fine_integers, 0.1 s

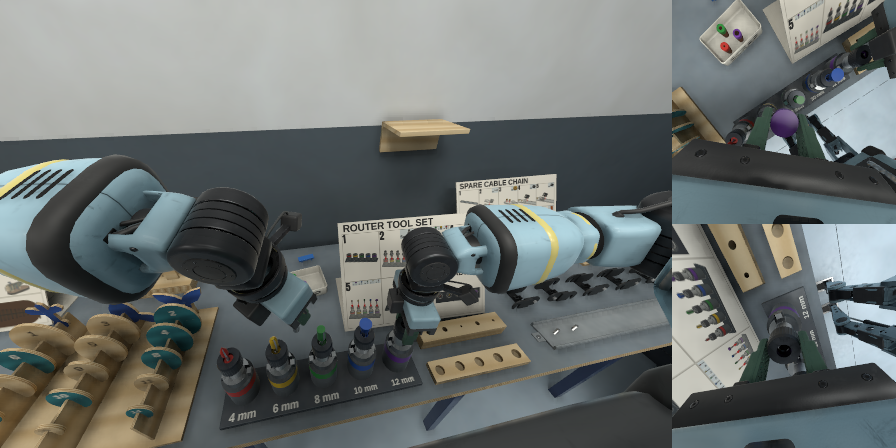R 332 -204 151, 0 -1 -100, -99 14 0, 40. L 331 14 275, 23 -21 -95, -72 -70 -2, 33. Base. Head -10 36. Camera 104 -16 605, 80 -15 -58, -18 -98 0
33213,-20435,15128,20523,-23746,87,3959,33135,1382,27507,27645,-11711,4512,3286,0,0,0,-1794,6198

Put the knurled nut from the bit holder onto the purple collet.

33328,-20364,15028,14438,-27930,-12,2980,33148,1423,27506,27641,-11708,4514,39,2,7,1,-1792,6197
